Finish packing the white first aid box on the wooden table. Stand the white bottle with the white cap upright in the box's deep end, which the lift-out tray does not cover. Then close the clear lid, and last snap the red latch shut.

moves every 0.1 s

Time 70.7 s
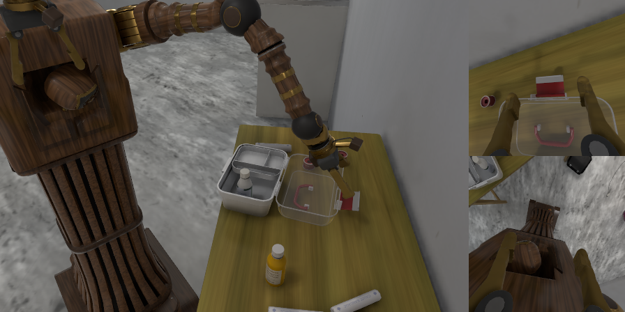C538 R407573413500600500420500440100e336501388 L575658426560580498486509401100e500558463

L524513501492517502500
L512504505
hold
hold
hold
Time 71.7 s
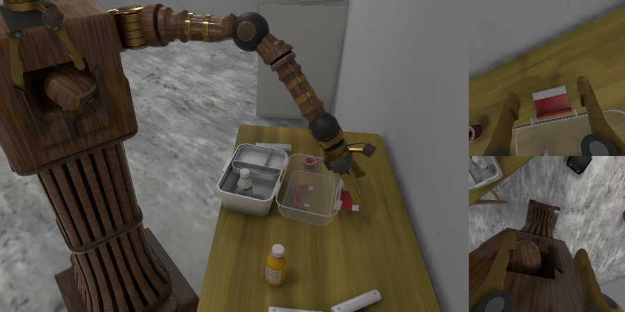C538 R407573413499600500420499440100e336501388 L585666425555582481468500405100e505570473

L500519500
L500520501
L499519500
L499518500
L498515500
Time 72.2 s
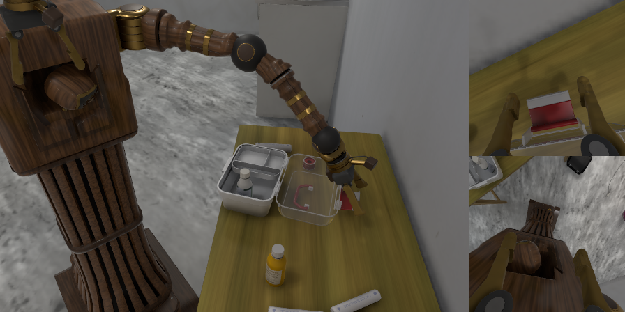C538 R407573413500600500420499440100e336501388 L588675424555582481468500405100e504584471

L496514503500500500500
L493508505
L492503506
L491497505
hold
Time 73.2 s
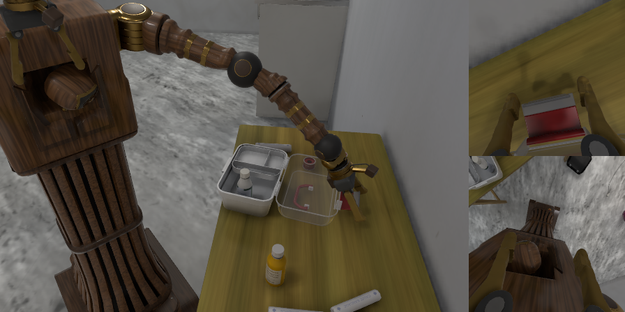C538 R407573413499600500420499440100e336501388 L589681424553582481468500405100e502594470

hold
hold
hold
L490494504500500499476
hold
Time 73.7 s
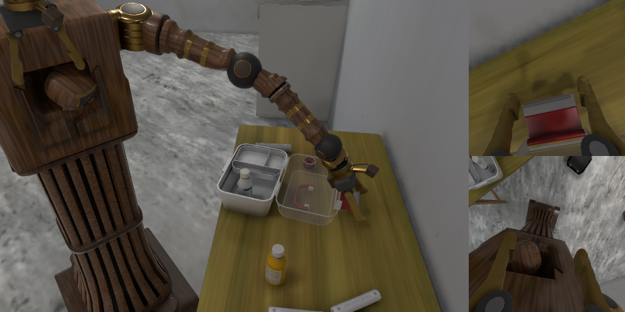C538 R407573413499600500420499440100e336501388 L589681424554582481468500405099e502594470

hold
hold
hold
hold
L491489503500500500492
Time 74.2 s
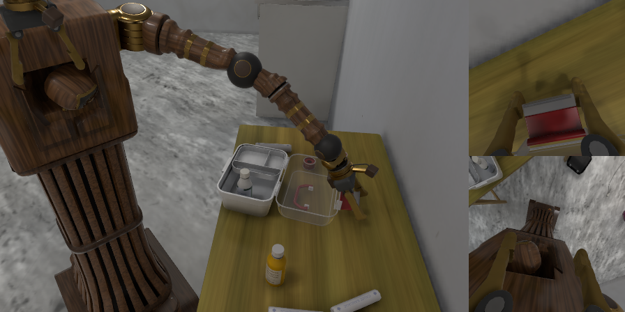C538 R407573413499600500420499440100e336501388 L589681424554582481468500405082e502594470

L492481502501500501500
L492472502501500503500
L492465502502500505500
L490460503503500506500
L489455504503500508500
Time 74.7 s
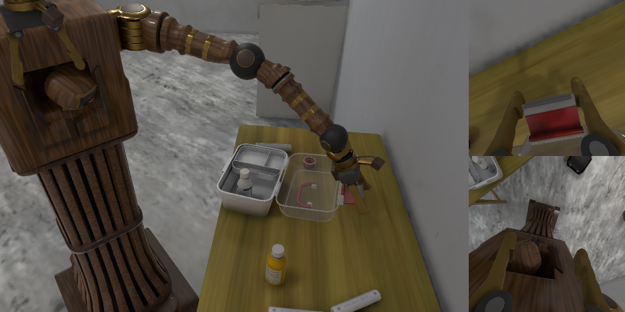C538 R407573413499600500420499440100e336501388 L590674424551584482468500405082e504587472

L486449506504500510500
L482442507504500511500
L477437509505500512500e503472501
L473435511505500513500
L468436513505499514500
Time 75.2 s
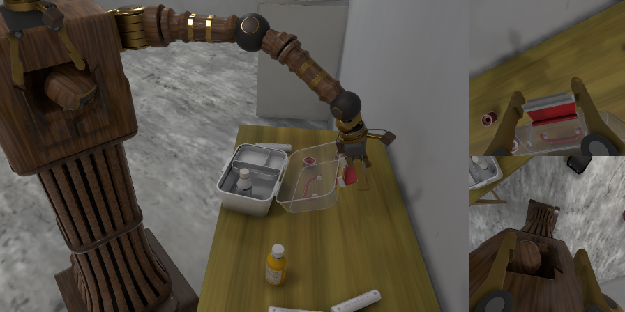C538 R407573413499600500420499440100e336501388 L585651425537592488467500405082e507570479

L464438515504499513500
L459442516504499513500
L455445518504499512504
L450450519504499512500
L447455520504499512500e495479515
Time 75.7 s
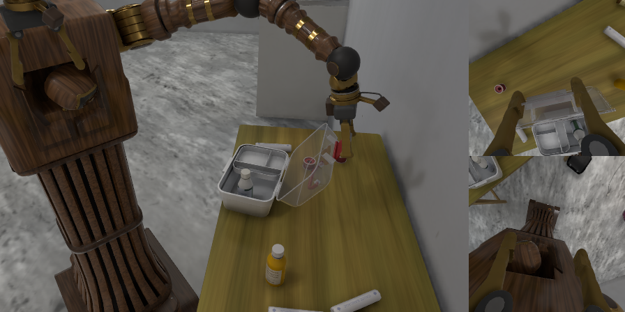C538 R407573413499600500420499440100e336501388 L569629431521598493468500405081e506553492

L444461521504500511500e495483517
L441465522504500510500e495487519
L439471523504500510500
L436477524503499510500
L435484524503499509504
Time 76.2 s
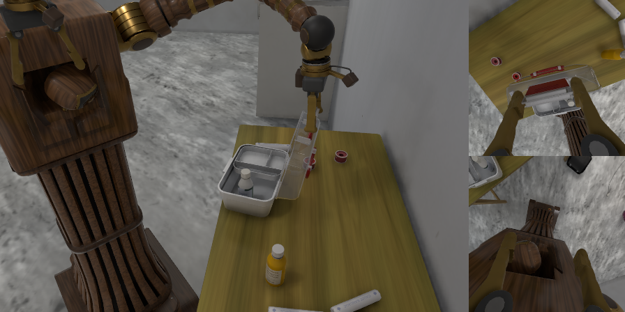C538 R407573413499600500420499440100e336501388 L546616438508600497467500405080e502546509

L434490525503499509500
L434497525503500509500
L434503525503500509500
L435510525503500508500e500511511
L436516525503500507500
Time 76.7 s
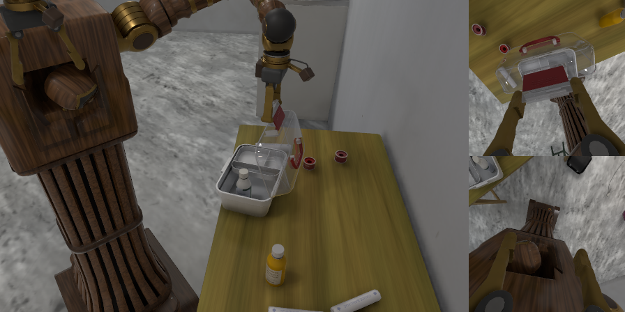C538 R407573413499600500420499440100e336501388 L520616447498600500468500405080e499550523

L438522525503500507500
L440529524503500506500
L444535523502500505500
L448541523502500505500
L453545522e505511493
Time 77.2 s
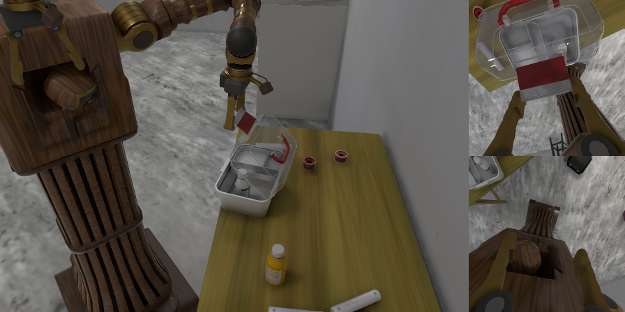C538 R406573413499600500420499440100e336501388 L498626454492600503467500405079e499561532

L457549521e506504488
L462551518501499502500e509495480
L468552515
L475548512
L482542509
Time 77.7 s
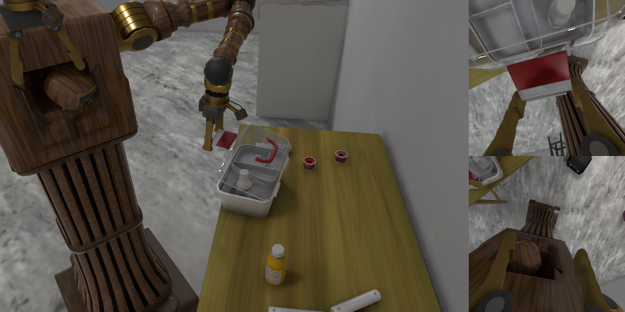C538 R407573413499600500420499440100e336501388 L482649460489599504468500405079e500566530

L487535508
L491529506
L494521505
hold
L498504504500501500500
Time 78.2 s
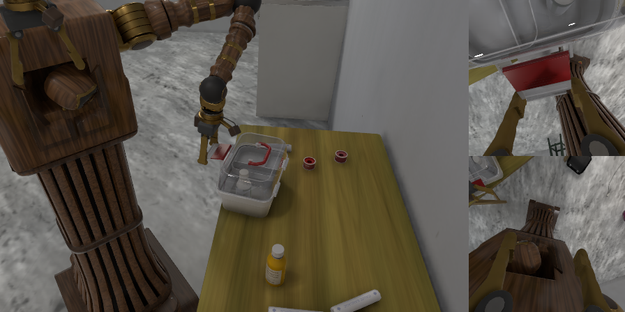C538 R407573413499600500420499440100e336501388 L478661461489599504468500405078e503563521

hold
hold
hold
hold
hold
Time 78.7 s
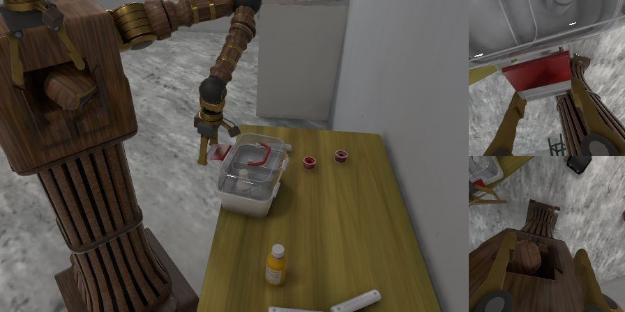C538 R407573413499600500420499440100e336501388 L478661461489599504468500405078e504563521

L500499504
hold
hold
L501504503
L501509503500501500500
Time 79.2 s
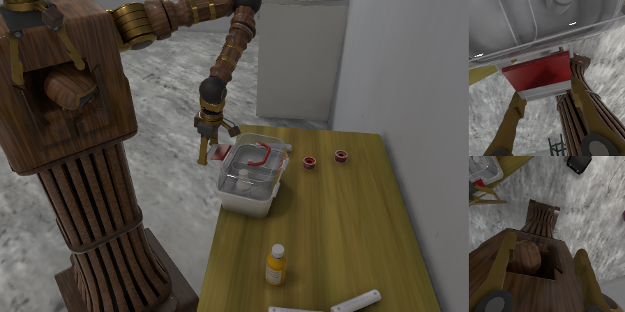C538 R407573413499600500420499440100e336501388 L478661461489599504468500405078e504563521

L503514502
L505516501500501500500
L508516500500501498500
L510516499499500496500
L512514498497500490500
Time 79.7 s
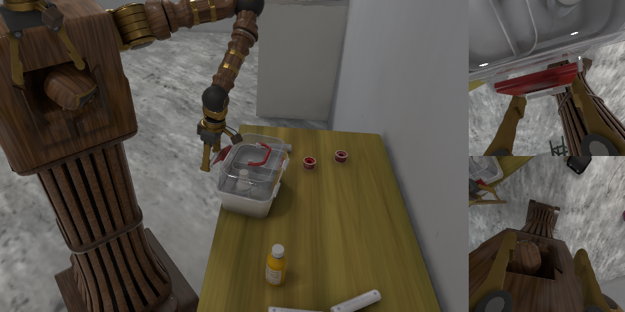C538 R407573413499600500420499440100e336501388 L480668461491599503467500406078e505564515

L513513498495500485500e506506478
L514511498493500478500e506510479
L514509498491500473500e506516477
L514506497491500472500e507517475
L513504497491500473500
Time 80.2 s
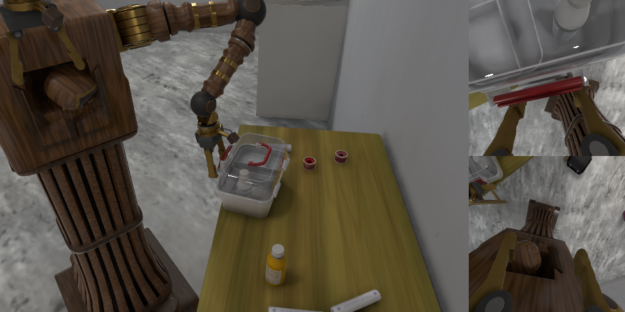C538 R407573413499600500420499440100e336501388 L486672459520598493467500406077e507569512

L512503497492500476500
L509501497493500480500
L505500498495500487500
hold
L500499501499501497500
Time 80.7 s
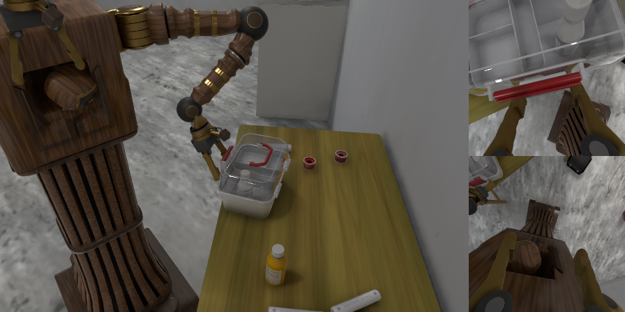C538 R407573413499600500420499440100e336501388 L490673457543589485467500406077e508575505

hold
L499500502500501499509
L499500502
hold
L499500502500500500500
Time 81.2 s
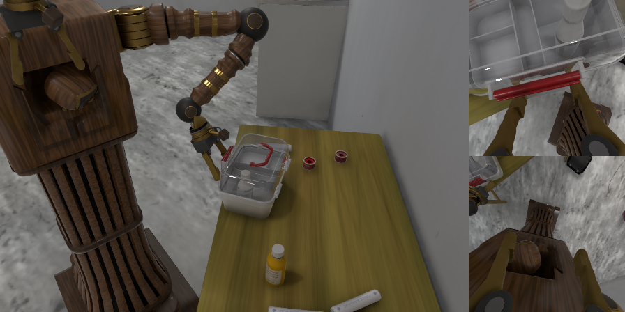C538 R407573413499600500420499440100e336501388 L490673457545588484467500406077e508576505

hold
hold
hold
hold
hold
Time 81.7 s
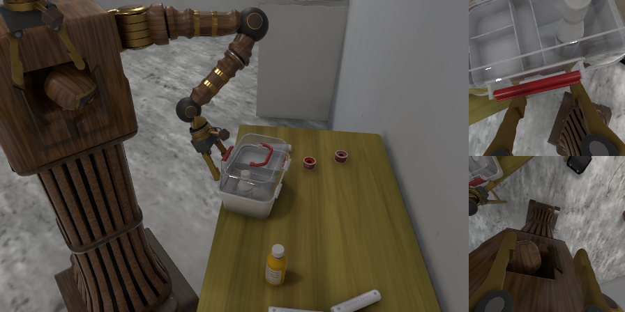C538 R407573413499600500420499440100e336501388 L490673457545588484467500406077e508576505

hold
hold
L499500501500500500523
hold
hold
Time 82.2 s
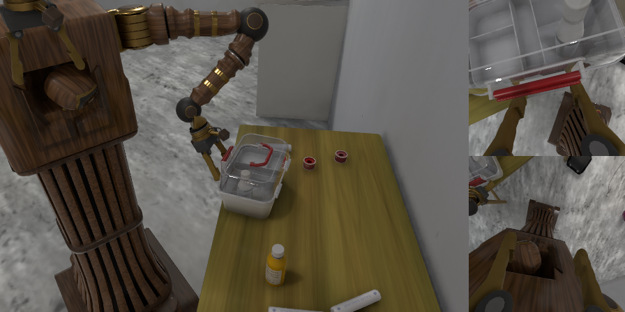C538 R407573413499600500420499440100e336501388 L490673457545588484467500406077e508576505

hold
L499500502
hold
hold
hold
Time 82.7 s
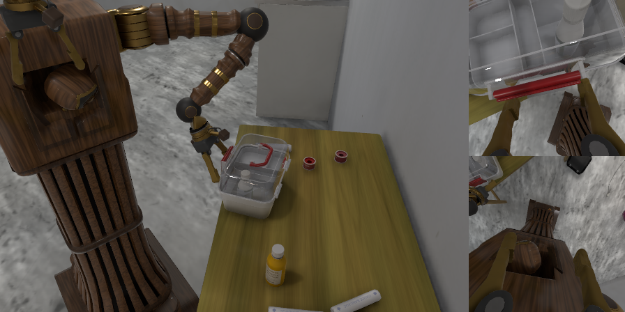C538 R407573413499600500420499440100e336501388 L490673457544588484467500406100e508576505

L497498503501500503500
L494494504503500509500
L490489506506500517500
L486484507508500523500
L484476507509500527500e494468519
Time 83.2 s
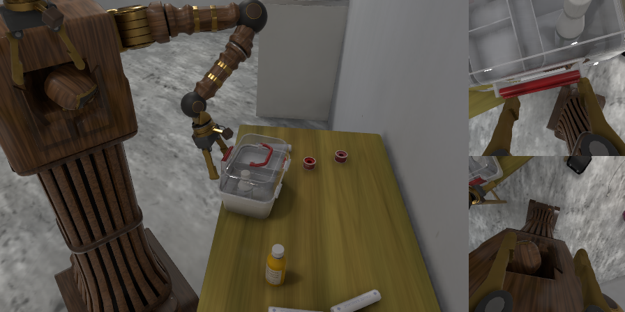C538 R407573413499600500420499440100e336501388 L488671458534593488467500406100e507570511

L484468507509500528500e492470518
L485457506509500527500e491474519
L487448507509500525500e491478519
L489444507508500523500e492484516
L490447508507500521500e494488509
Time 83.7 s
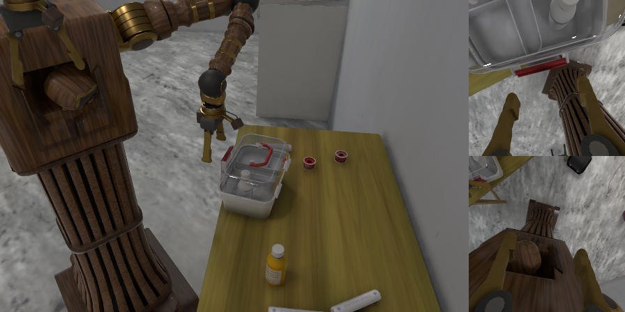C538 R407573413499600500420499440100e336501388 L482654460495600502467500406100e502564526

L492459508505500516500e498489499
L495475507504500510500e502487491
hold
hold
L500497506
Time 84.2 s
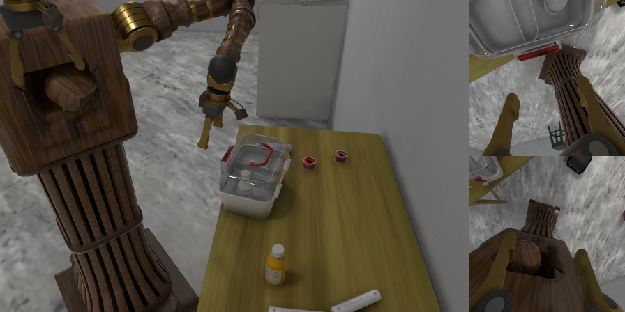C538 R407573413499600500420499440100e336502388 L480644460480598507466500406100e500565530

hold
hold
hold
hold
hold
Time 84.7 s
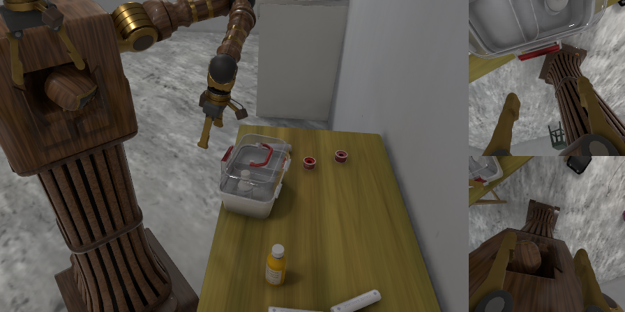C538 R407573413499600500420499440100e336502388 L480644460480598507466500406100e500565530

hold
hold
hold
hold
hold
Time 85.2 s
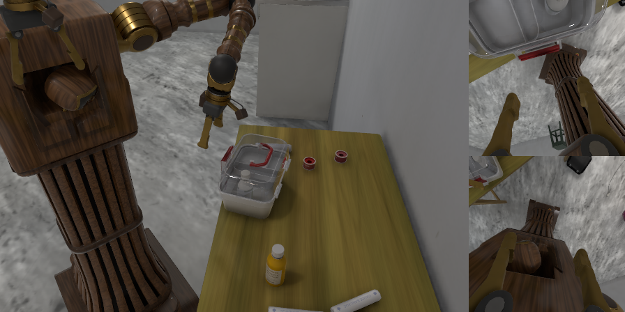C538 R407573413499600500420499440100e336502388 L480644460480598507466500406100e500565530

hold
hold
hold
hold
hold
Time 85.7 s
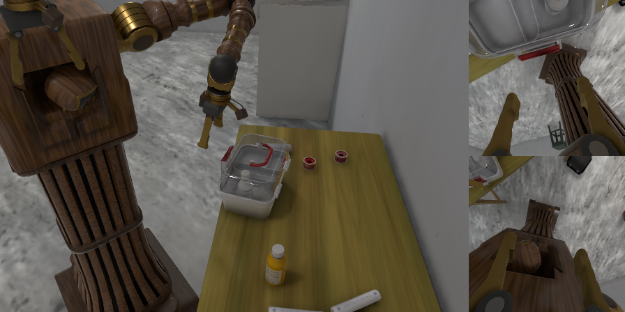C538 R407573413499600500420499440100e336502388 L480644460480598507466500406100e500565530

done
